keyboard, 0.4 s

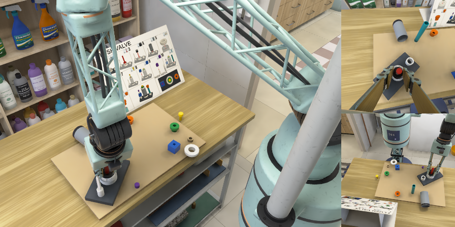R -194 860 660, -18 92 34, 89 0 46, 35. Camera 946, 2 67 74, 100 -3 0

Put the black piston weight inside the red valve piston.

> z36
